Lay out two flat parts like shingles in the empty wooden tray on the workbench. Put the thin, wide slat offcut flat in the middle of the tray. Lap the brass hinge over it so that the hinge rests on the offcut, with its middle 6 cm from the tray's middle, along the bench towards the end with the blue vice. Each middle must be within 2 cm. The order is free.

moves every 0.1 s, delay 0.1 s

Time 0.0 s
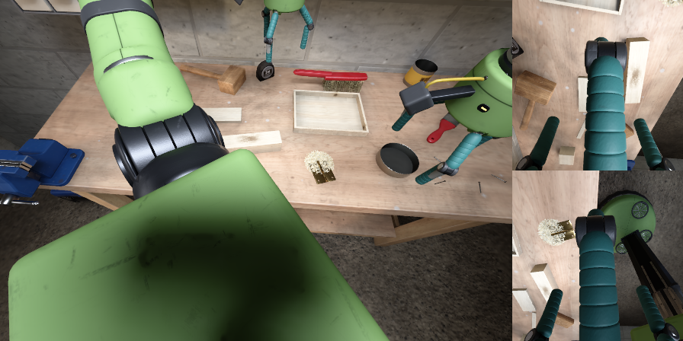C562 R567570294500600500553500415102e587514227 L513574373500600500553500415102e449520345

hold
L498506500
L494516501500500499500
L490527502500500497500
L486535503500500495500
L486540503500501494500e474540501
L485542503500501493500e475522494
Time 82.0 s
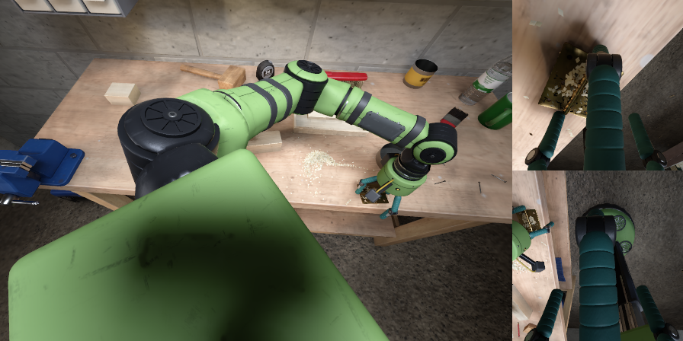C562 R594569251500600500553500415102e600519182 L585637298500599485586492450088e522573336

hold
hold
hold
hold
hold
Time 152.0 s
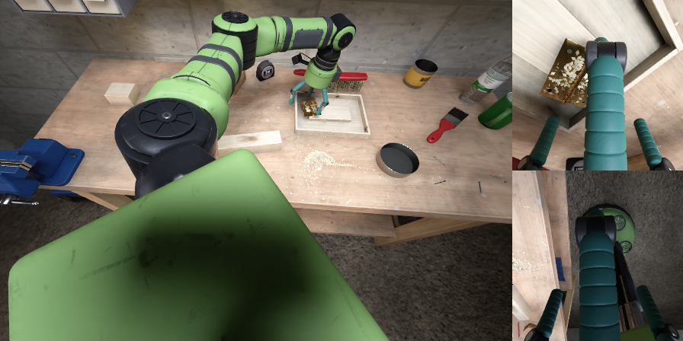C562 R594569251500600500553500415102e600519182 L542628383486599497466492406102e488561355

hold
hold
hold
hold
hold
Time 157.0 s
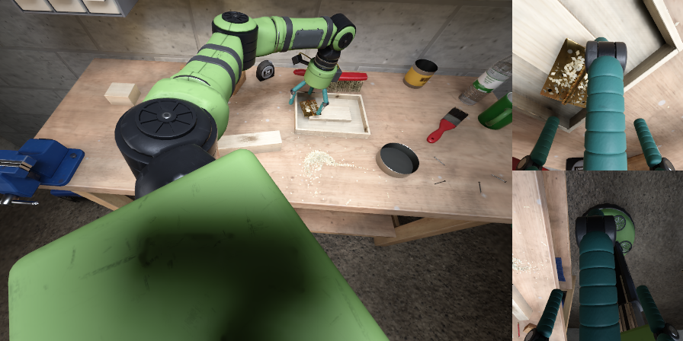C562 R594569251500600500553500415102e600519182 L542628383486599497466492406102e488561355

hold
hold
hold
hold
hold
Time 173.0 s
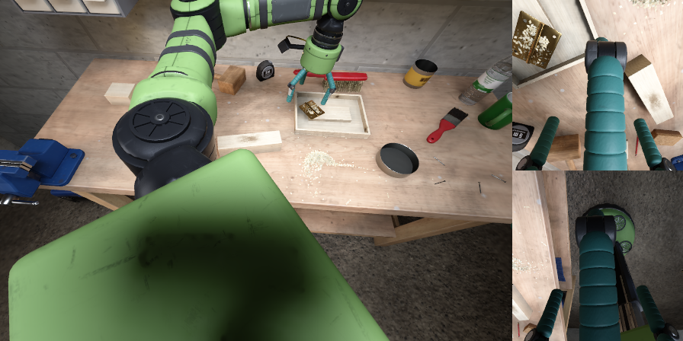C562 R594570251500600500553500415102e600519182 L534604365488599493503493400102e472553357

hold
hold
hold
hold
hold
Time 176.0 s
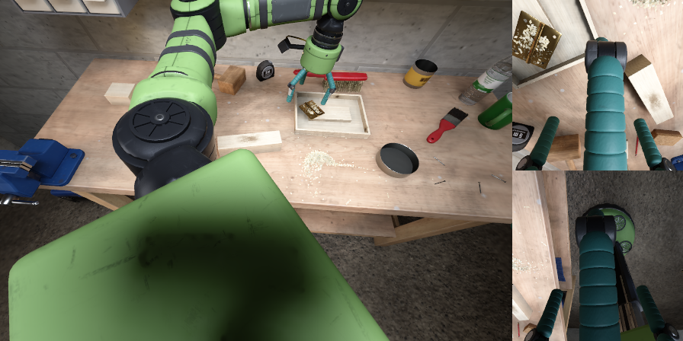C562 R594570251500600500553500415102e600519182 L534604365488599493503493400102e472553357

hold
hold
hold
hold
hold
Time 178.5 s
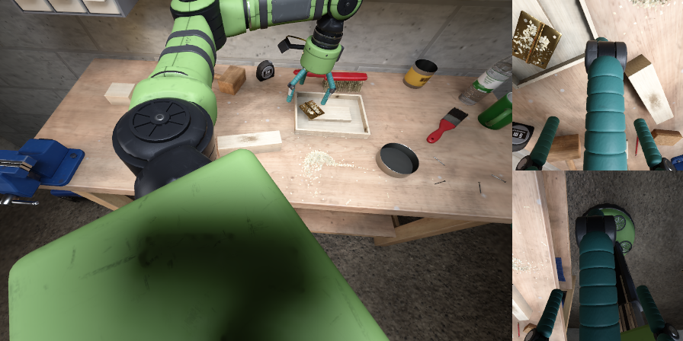C562 R594570251500600500553500415102e600519182 L534604365488599493503493400102e472553357

hold
hold
hold
hold
hold
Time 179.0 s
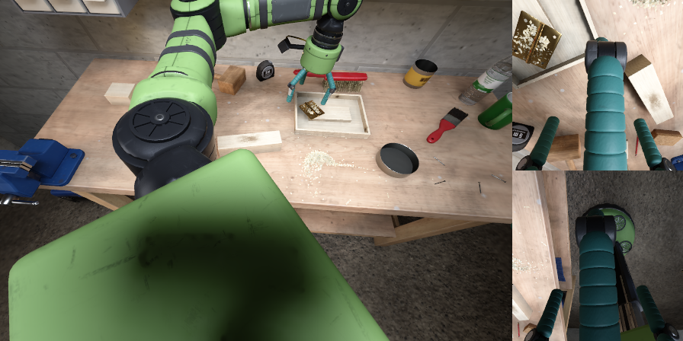C562 R594570251500600500553500415102e600519182 L534604365488599493503493400102e472553357

hold
hold
hold
hold
hold
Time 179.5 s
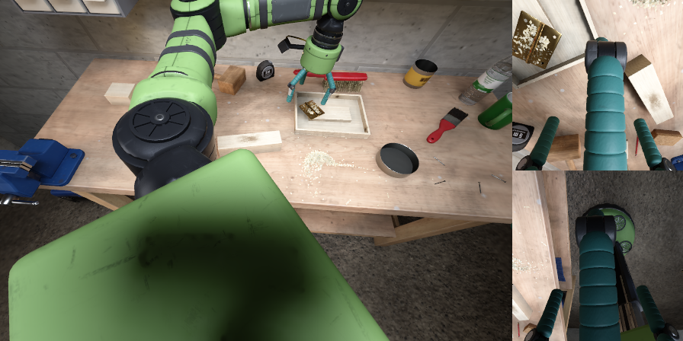C562 R594570251500600500553500415102e600519182 L534604365488599493503493400102e472553357

hold
hold
hold
hold
hold
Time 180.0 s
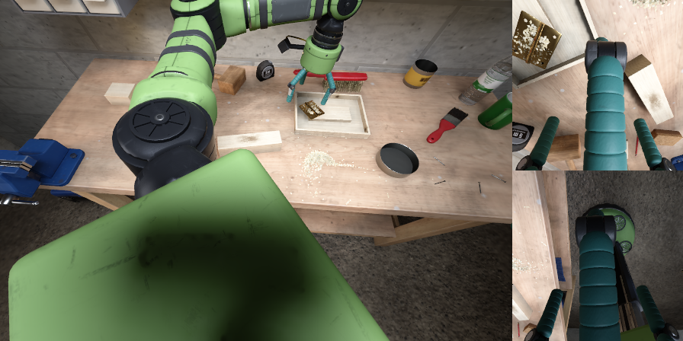C562 R594570251500600500553500415102e600519182 L534604365488599493503493400102e472553357

hold
hold
hold
hold
hold
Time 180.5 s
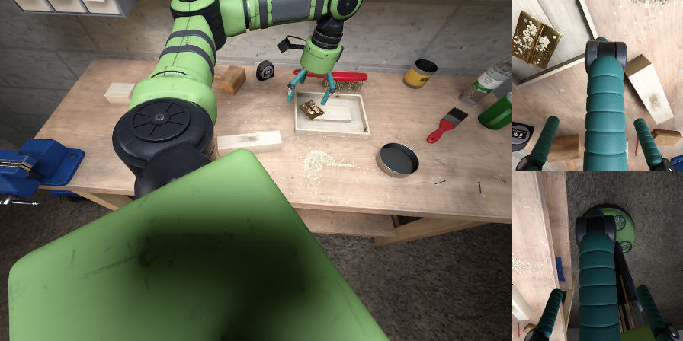C562 R594570251500600500553500415102e600519182 L534604365488599493503493400102e472553357

hold
hold
hold
hold
hold
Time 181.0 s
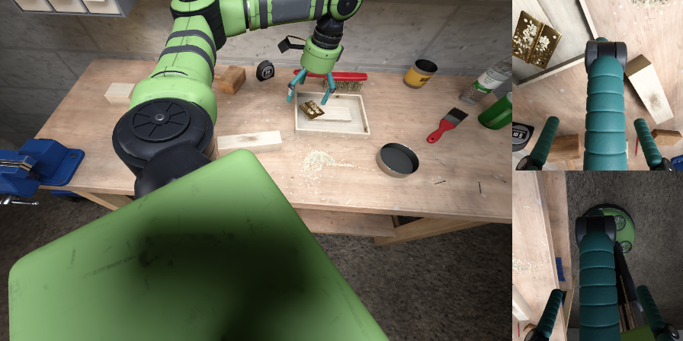C562 R594570251500600500553500415102e600519182 L534604365488599493503493400102e472553357

hold
hold
hold
hold
hold
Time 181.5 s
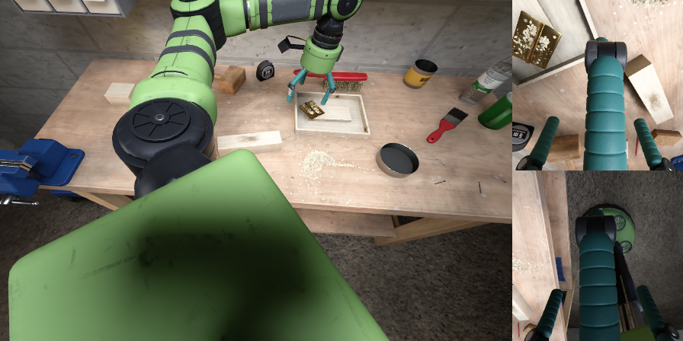C562 R594570251500600500553500415102e600519182 L534604365488599493503493400102e472553357

hold
hold
hold
hold
hold
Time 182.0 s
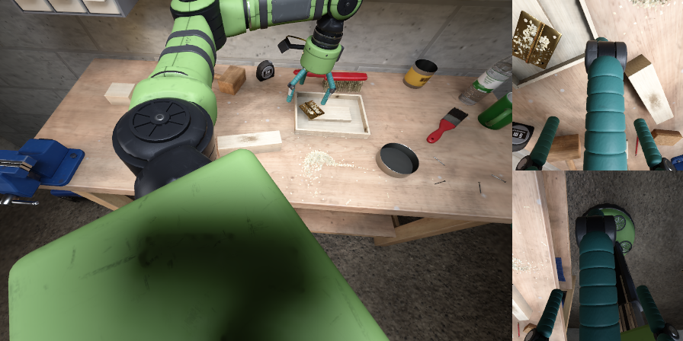C562 R594570251500600500553500415102e600519182 L534604365488599493503493400102e472553357

done
